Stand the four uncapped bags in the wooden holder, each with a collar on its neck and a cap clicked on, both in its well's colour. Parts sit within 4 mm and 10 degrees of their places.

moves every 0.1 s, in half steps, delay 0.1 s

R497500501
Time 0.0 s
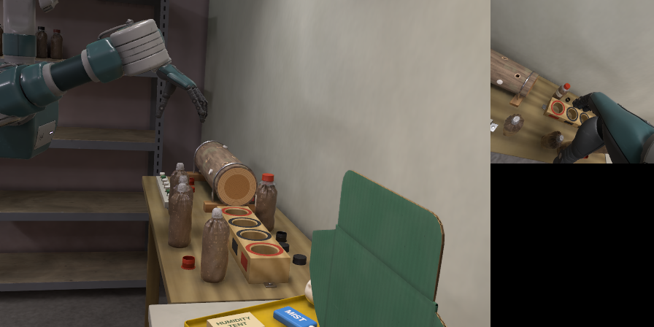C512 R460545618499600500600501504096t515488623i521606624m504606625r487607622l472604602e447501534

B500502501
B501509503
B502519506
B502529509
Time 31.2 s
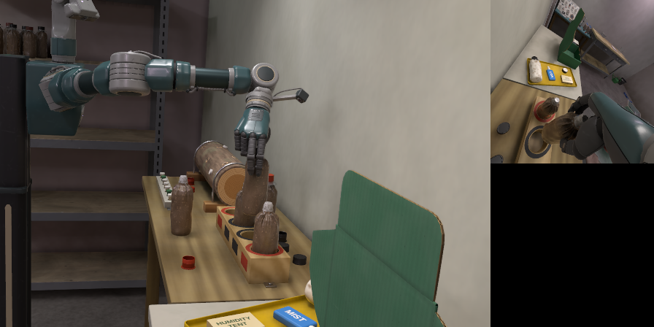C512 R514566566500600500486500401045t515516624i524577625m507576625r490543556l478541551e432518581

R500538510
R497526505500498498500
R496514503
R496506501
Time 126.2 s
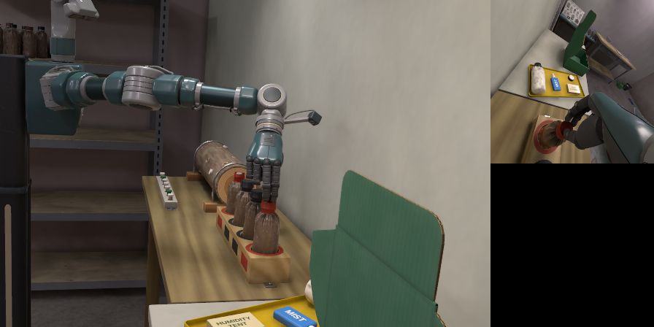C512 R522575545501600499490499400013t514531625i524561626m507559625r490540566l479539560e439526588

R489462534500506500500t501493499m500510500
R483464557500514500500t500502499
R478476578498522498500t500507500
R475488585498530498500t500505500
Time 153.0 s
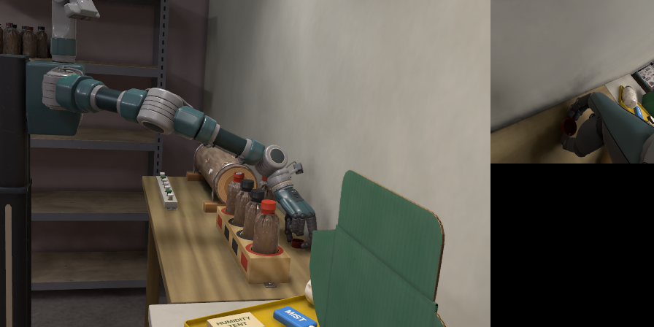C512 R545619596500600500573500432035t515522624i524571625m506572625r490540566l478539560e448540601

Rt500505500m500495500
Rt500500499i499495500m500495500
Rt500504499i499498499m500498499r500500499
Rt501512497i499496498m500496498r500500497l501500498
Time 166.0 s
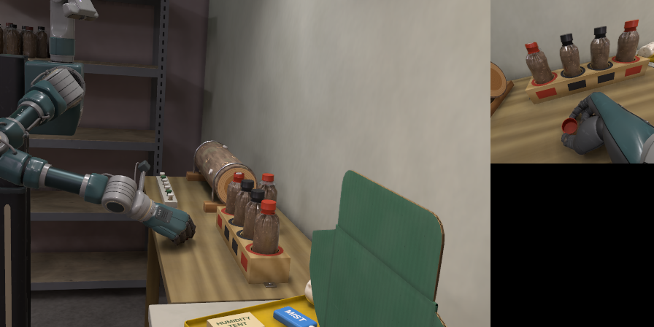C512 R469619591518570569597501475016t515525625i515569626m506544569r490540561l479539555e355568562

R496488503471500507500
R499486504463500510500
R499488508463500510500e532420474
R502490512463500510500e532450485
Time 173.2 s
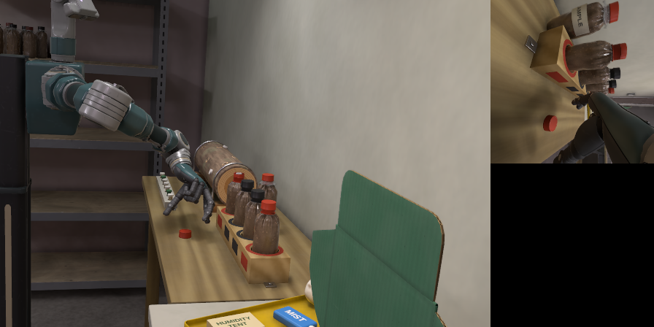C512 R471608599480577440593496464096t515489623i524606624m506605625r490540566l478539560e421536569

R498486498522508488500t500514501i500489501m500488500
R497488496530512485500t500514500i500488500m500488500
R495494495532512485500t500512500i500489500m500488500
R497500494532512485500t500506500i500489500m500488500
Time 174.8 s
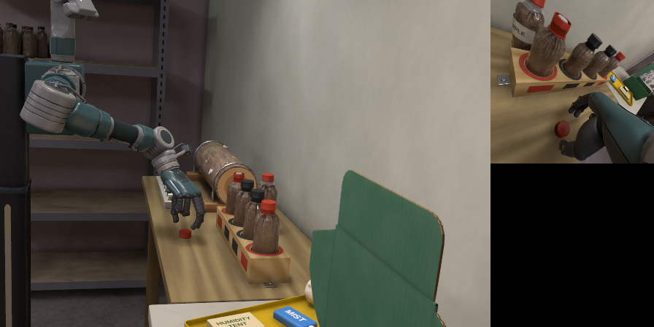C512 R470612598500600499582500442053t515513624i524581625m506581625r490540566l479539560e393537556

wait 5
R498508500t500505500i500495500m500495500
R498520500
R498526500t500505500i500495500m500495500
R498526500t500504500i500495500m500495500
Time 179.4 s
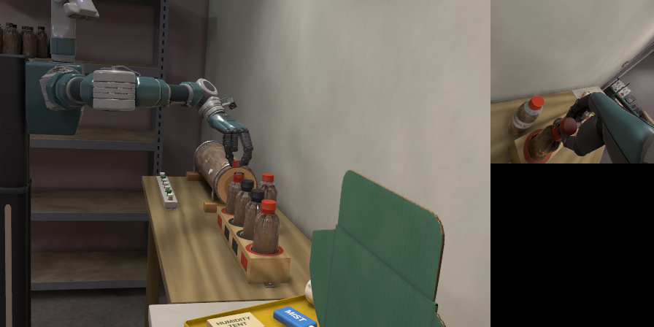C512 R502573616517597483572476435027t515524624i524567625m506567625r490542556l478542551e425527573

R498514500502500500500
R500506498
R501502496
R502500498
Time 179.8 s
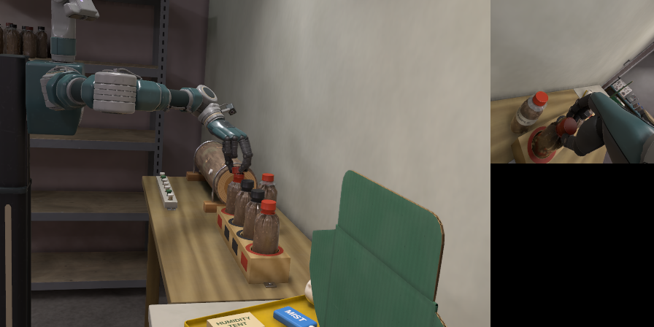C512 R502577616517597483572476434027t515524624i524567625m506567625r490542556l478542551e425528573

R504502497505500505500
R504502497510500511500
R501502496515500516500
R500502498517500518500
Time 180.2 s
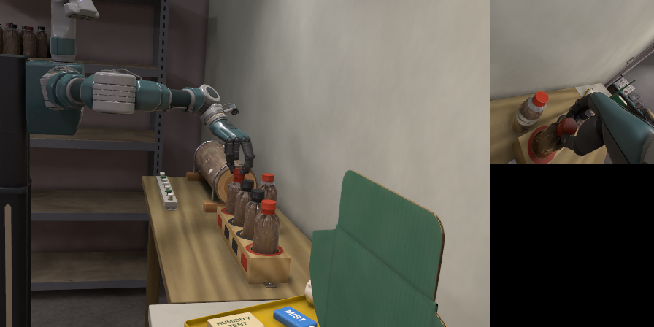C512 R503578615513598487572481434027t515524624i524567625m506567625r490542556l478542551e425529572

R500504500517500518500
R498506502514500514500
R496504503508500509500
hold
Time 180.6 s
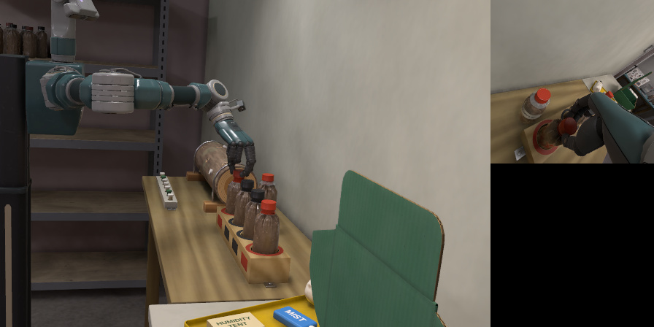C512 R503579615501600499574498432027t515524624i524567625m506567625r490542556l478542551e424528572

hold
R498496500t501513497i499493499m500494498r500501500
R498496500t500504499i500498499m500498499
R498496500t500499500i500501500m500501500r500499500
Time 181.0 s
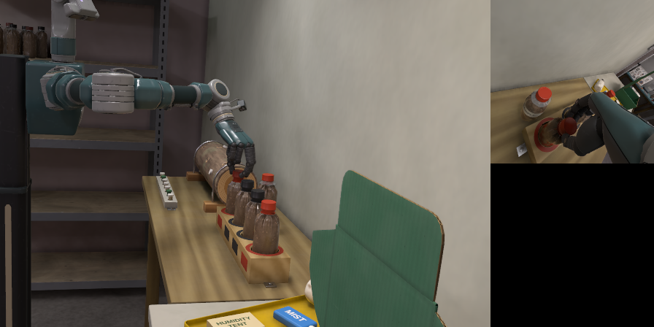C512 R503579615500600499574500433027t515524624i524567625m506567625r490542556l478542551e424528572

R496494503t500499500i500501500m500501500r500499500
R496488503t500499500i500502500m500502500
R496482503t500498500i500502500m500502500
R498478502t500496500i500504500m500504500
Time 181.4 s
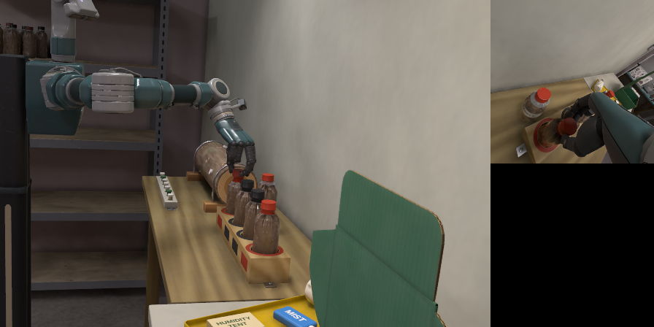C512 R503578615500600500574500432031t515522624i524569626m506569625r490542556l478542551e424528572

R498478502t500497500i500504500m500504500r500500501l500499501
R496486503t500499500r500500503
Rr500499503l501498505
Rt500501500r500499507
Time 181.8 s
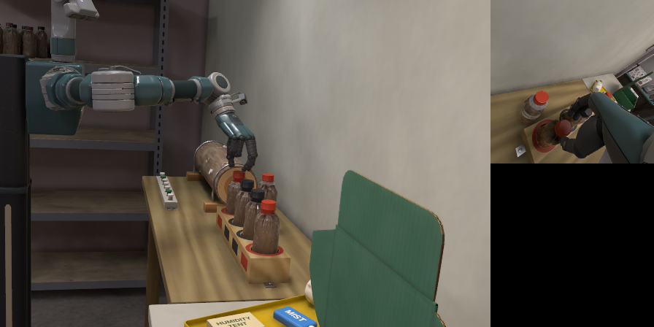C512 R503574615500600500574500432039t515519624i524573625m506573625r490541558l478541552e424527572

R498498500
Rt500504500i500497500m500497500r500500505l500500504
Rt500509500i500491500m500491500r500500503
R496500503t500512500i500488500m500488500
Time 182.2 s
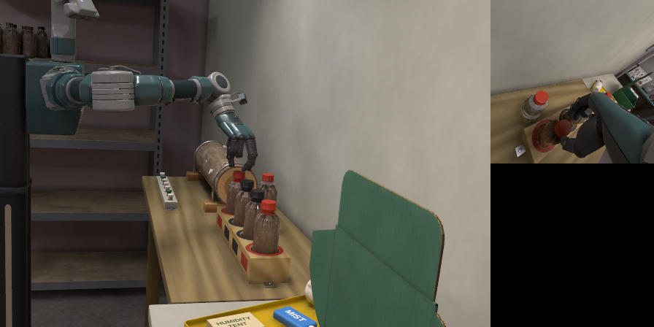C512 R503574615500600499574500432037t515520624i524573625m506573625r490540564l479539557e424527572

R496502503t500512500i500488500m500488500
Rt500507500i500494500m500494500
R498502502t500504500i499496500m500496500
R498502502t500501499i499498499m500498499
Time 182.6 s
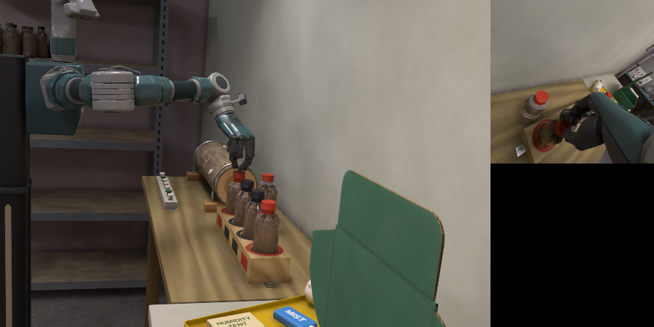C512 R503575615500600499574500432011t515534625i524559626m506559626r490540566l478539559e424527572

R496502503t500507497i499495498m500495498r500500499l501500499
R496502503t500502500i500499500m500499500r500500499l501500500
R496506501t500506499i500497500m500498499l501500499
R498512500t501509497i499495499m500496498r500500497l500500497
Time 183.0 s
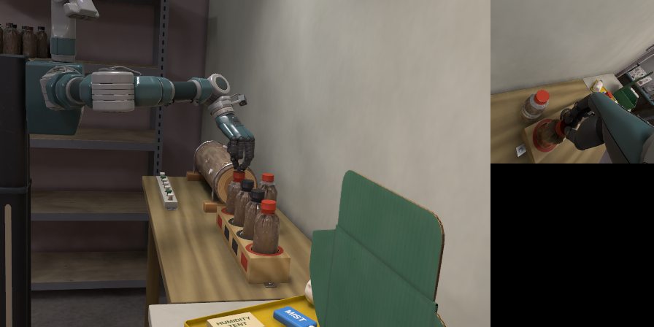C512 R503576616500600499574500432002t515538623i523556624m506556624r490540566l479539559e424528572

R498514502t500498501i500501501m500502501r500500501l500500501
R496518503i501504501
R494520503i501506501r500500502l500500502
R494524501t500494502i502507501
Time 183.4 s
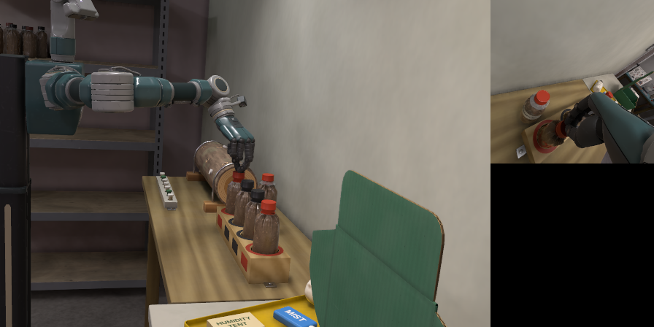C512 R503576616501600500574499432000t515541623i523553624m506555624r490540566l479539559e425528572

R496524501t500492502i502507502
Rt500491502
Rt499490503m500503502
Rt499489503i501507502
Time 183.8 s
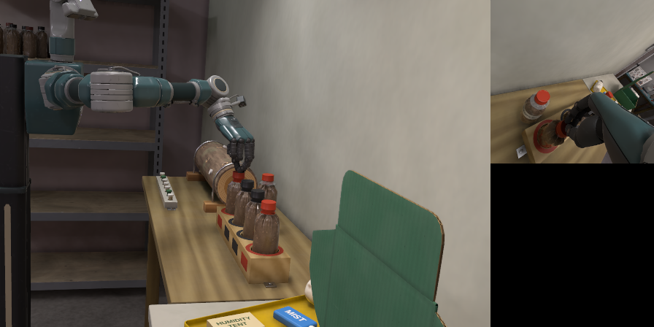C512 R503576616501600500574499432000t515541622i523555624m506556624r490540566l478539559e425528572

Rt499488504i501507503
R496528501t499487504i501508503m501504502
R496534501t500486504i502508503
R496540501t500484504i502509503m501505503
R494542501t499483504
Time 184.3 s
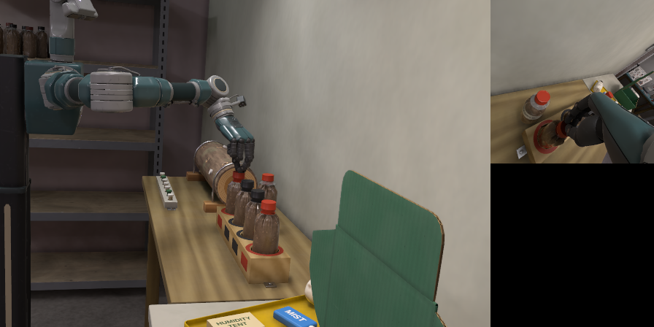C512 R503576616502600500574499432000t515542623i523556625m506556624r490540566l478539559e425528572

Rt499482504
Rt499480503i502509502
Rt499479503i502510502m500506503
Rt499478503
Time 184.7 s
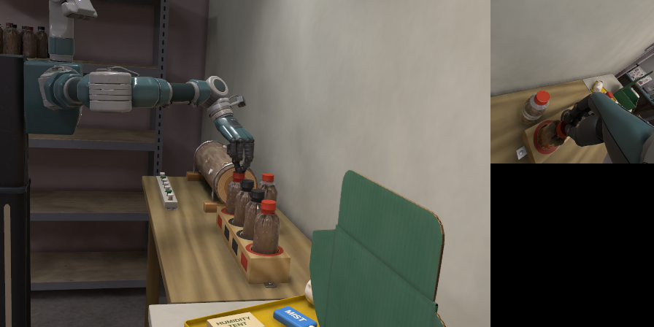C512 R503576616503600500574498432000t516542623i523555625m506556624r490540566l478539559e424528572

Rt499478504i502511503
R496538503t499473504i502517503m500513504e500500500
R496528501t500466502i502524502m500520503
R496518501t500459500i501531500m500528502
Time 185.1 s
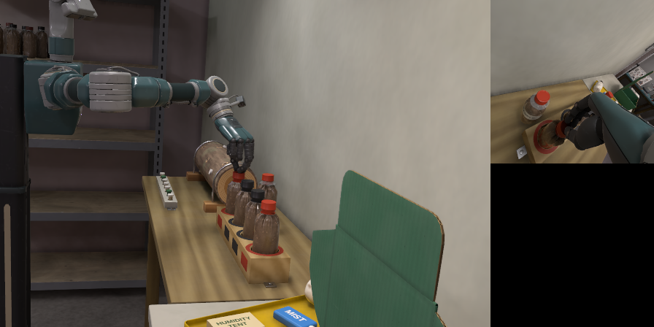C512 R503576616502600500574498432005t515537623i523557625m506557625r490540566l478539559e424528572

R496508501t501454497i500526498m500528500
R496494503t500489498i499510499m500535500
R494488503t502508500i499500500m500528498
R494472503t502515502i499496501m500504500
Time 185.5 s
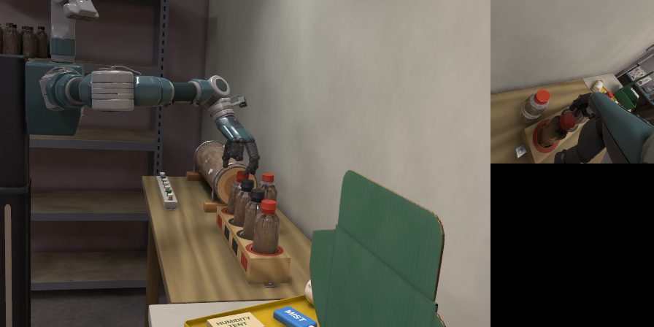C512 R503577615500600499574500432080t516494623i524589625m506589625r490540566l478539559e424527572

R494456503m500488501
R493444505t498504500i500498500m500485502
R486436512m500491501
R479434520
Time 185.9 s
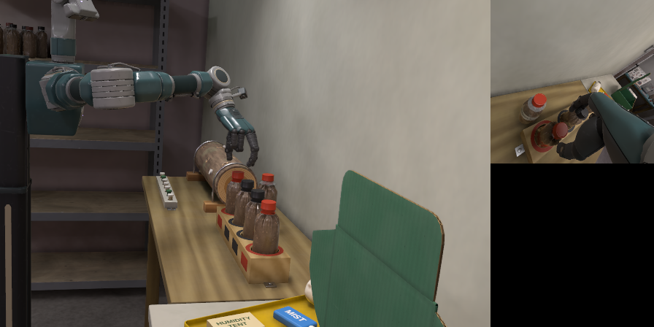C512 R502569616500600500574500432063t517508625i523585626m506588625r490540566l478539559e424525572

R470440529
R467452532
R468466529
R477480520
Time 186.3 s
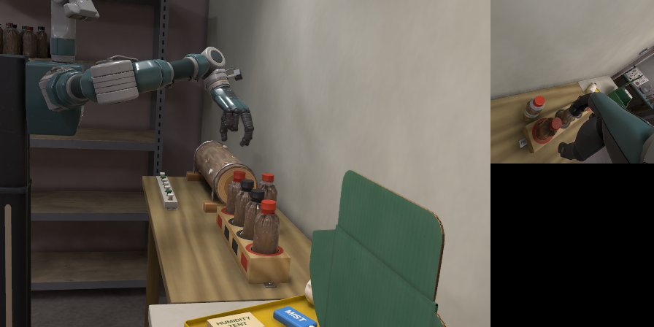C512 R497556621500600500574500432060t515509624i524584626m506585626r490540566l478539559e425522574

R487492510
hold
hold
hold
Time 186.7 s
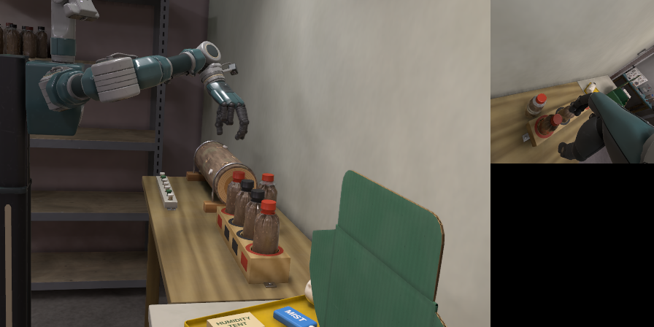C512 R494554623500600499574500433060t515509624i524584626m506585626r490540566l478539559e425521574

R496498503
hold
hold
hold
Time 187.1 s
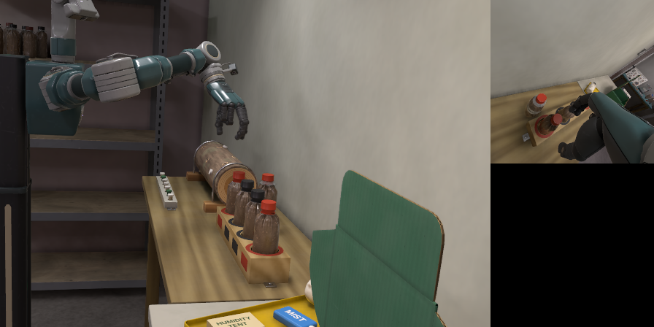C512 R494554623500600499574500432060t515509624i524584626m506585626r490540566l478539559e425521574

hold
hold
hold
hold
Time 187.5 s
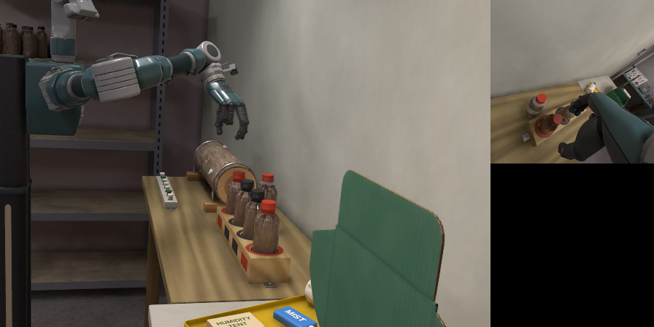C512 R494554623500600499574500433060t515509624i524584626m506585626r490540566l478539559e425521574

done
